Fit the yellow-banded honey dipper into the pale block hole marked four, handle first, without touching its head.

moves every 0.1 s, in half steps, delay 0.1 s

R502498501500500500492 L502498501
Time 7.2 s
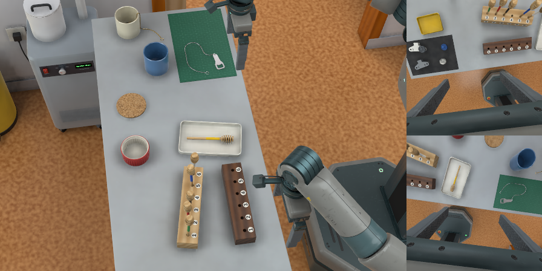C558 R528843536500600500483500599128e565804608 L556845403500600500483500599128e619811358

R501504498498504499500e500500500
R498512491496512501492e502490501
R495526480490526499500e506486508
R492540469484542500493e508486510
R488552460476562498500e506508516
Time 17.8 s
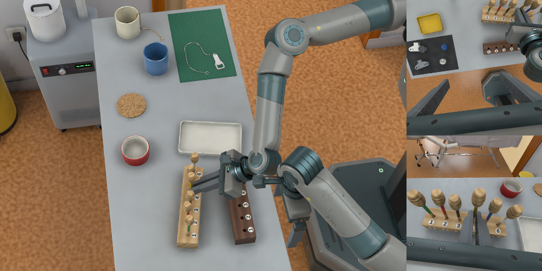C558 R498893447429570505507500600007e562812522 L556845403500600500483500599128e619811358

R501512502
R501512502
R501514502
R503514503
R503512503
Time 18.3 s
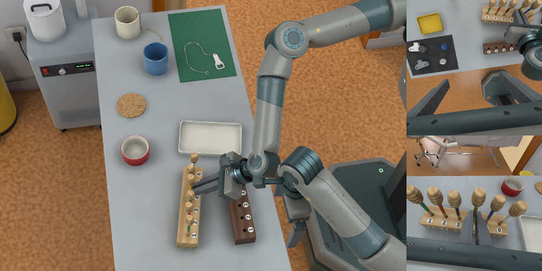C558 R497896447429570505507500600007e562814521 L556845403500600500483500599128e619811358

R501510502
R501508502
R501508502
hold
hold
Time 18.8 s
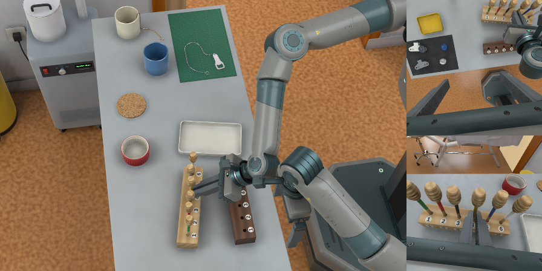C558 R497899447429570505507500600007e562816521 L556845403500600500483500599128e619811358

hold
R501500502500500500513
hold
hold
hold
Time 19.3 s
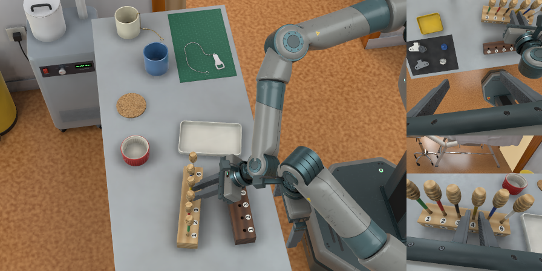C558 R497900447429570505507500600020e562817520 L556845403500600500483500599128e619811358

R503496503
R505492503
R510488503
R522476502
R535464501
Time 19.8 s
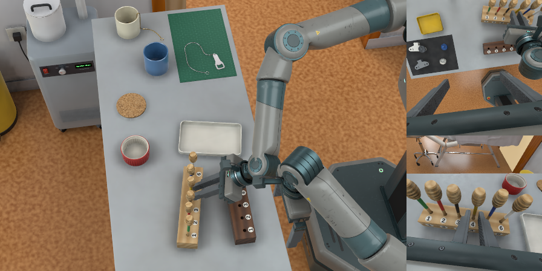C558 R498899447429570505507500600020e562816521 L556845403500600500483500599128e619811358

R552448499
R564438500
R569432497
R568434499500500500535
R558442499
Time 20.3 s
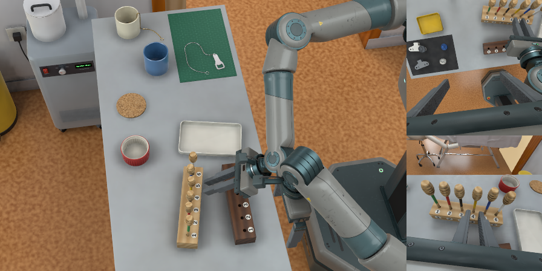C558 R509888447429570504506500600021e563807522 L556845403500600500483500599128e619811358

R546454499500500500540
R531470502501500498535
R518480501
hold
R506494502
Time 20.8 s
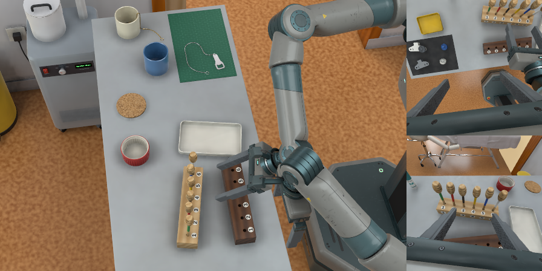C558 R517881446429570504506500600090e564800522 L556845403500600500483500599128e619811358

hold
hold
R503498503
hold
hold
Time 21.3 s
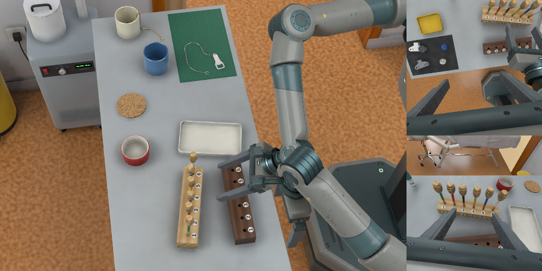C558 R517880446429571504506500600090e564800522 L556845403500600500483500599128e619811358

hold
hold
hold
hold
hold
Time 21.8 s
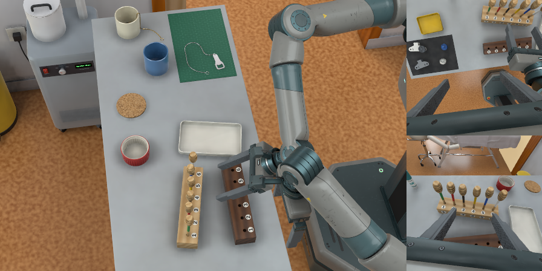C558 R517880446429571504506500600090e564800522 L556845403500600500483500599128e619811358

done
